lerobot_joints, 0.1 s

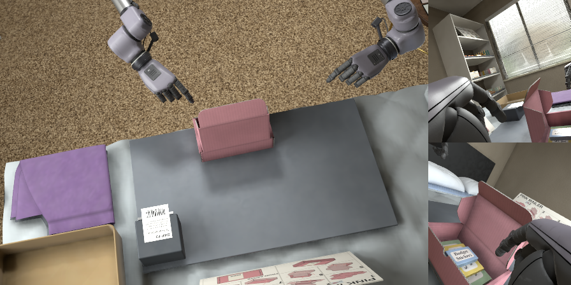R joints -29 36 119 62 -33 -27, 368 -290 852, 23 30 -92, 84 41 35, 55, tips 15 -1 124, 25 94 126, 5 44 74, -11 40 66, -27 38 60. L joints 12 17 91 89 -78 -55, 488 148 917, -2 -66 -75, -47 67 -58, 34, tips 15 -13 124, 23 -79 126, 5 -43 74, -11 -40 66, -27 -38 60. Torso joints 595. Base. Camera 1310 -291 2216, -49 4 -87, 24 97 -9
{"right_j1.pos": -28.8, "right_j2.pos": 35.5, "right_j3.pos": 118.6, "right_j4.pos": 61.8, "right_j5.pos": -32.5, "right_j6.pos": -26.6, "right_grip.pos": 57, "right_thumb_x.pos": 14.9, "right_thumb_y.pos": -1.4, "right_thumb_z.pos": 124.2, "right_index_x.pos": 24.8, "right_index_y.pos": 93.9, "right_index_z.pos": 125.8, "right_middle_x.pos": 5.0, "right_middle_y.pos": 43.7, "right_middle_z.pos": 74.0, "right_ring_x.pos": -11.3, "right_ring_y.pos": 40.3, "right_ring_z.pos": 66.0, "right_little_x.pos": -27.0, "right_little_y.pos": 37.5, "right_little_z.pos": 59.6, "left_j1.pos": 11.5, "left_j2.pos": 17.1, "left_j3.pos": 90.6, "left_j4.pos": 89.0, "left_j5.pos": -77.8, "left_j6.pos": -54.6, "left_grip.pos": 35, "left_thumb_x.pos": 15.0, "left_thumb_y.pos": -12.6, "left_thumb_z.pos": 124.4, "left_index_x.pos": 23.4, "left_index_y.pos": -79.3, "left_index_z.pos": 126.1, "left_middle_x.pos": 5.0, "left_middle_y.pos": -43.5, "left_middle_z.pos": 74.2, "left_ring_x.pos": -11.3, "left_ring_y.pos": -39.9, "left_ring_z.pos": 66.1, "left_little_x.pos": -27.0, "left_little_y.pos": -37.5, "left_little_z.pos": 59.6, "t1.pos": 594.8, "forward.pos": 0.0, "left.pos": 0.0, "turn_left.pos": 0.0}

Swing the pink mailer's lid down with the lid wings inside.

{"right_j1.pos": -29.7, "right_j2.pos": 37.0, "right_j3.pos": 119.1, "right_j4.pos": 64.4, "right_j5.pos": -31.0, "right_j6.pos": -29.5, "right_grip.pos": 58, "right_thumb_x.pos": 14.8, "right_thumb_y.pos": -1.2, "right_thumb_z.pos": 124.3, "right_index_x.pos": 24.4, "right_index_y.pos": 94.1, "right_index_z.pos": 125.7, "right_middle_x.pos": 5.0, "right_middle_y.pos": 43.8, "right_middle_z.pos": 73.8, "right_ring_x.pos": -11.5, "right_ring_y.pos": 40.2, "right_ring_z.pos": 65.4, "right_little_x.pos": -27.1, "right_little_y.pos": 37.5, "right_little_z.pos": 59.7, "left_j1.pos": 12.2, "left_j2.pos": 17.5, "left_j3.pos": 89.7, "left_j4.pos": 90.3, "left_j5.pos": -78.8, "left_j6.pos": -56.1, "left_grip.pos": 35, "left_thumb_x.pos": 15.1, "left_thumb_y.pos": -12.8, "left_thumb_z.pos": 124.5, "left_index_x.pos": 23.7, "left_index_y.pos": -79.1, "left_index_z.pos": 126.0, "left_middle_x.pos": 5.0, "left_middle_y.pos": -43.5, "left_middle_z.pos": 74.7, "left_ring_x.pos": -11.3, "left_ring_y.pos": -39.9, "left_ring_z.pos": 66.8, "left_little_x.pos": -27.1, "left_little_y.pos": -37.7, "left_little_z.pos": 60.2, "t1.pos": 594.8, "forward.pos": 0.1, "left.pos": 0.0, "turn_left.pos": 0.0}
